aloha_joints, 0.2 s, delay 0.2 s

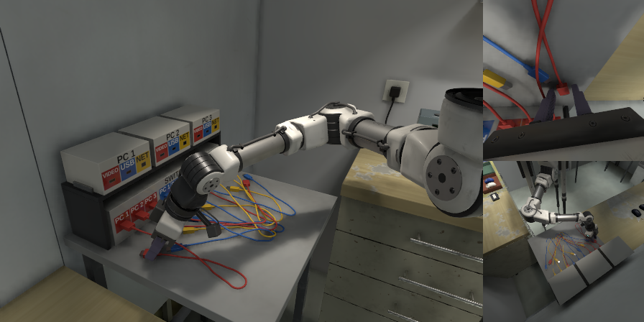R joints 42 84 -100 117 58 -62 48, 740 189 23, 41 28 -87, -57 82 0, 32. Torso joints 627. Base. Camera 250 507 502, 56 -71 -43, -77 -63 3
[0.729, 1.462, -1.748, 2.037, 1.015, -1.088, 0.831, 0.29, 0.627, 0.000, 0.000, 0.000]

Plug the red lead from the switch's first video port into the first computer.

[0.731, 1.450, -1.760, 2.037, 0.998, -1.082, 0.831, 0.00, 0.627, 0.000, 0.000, 0.000]
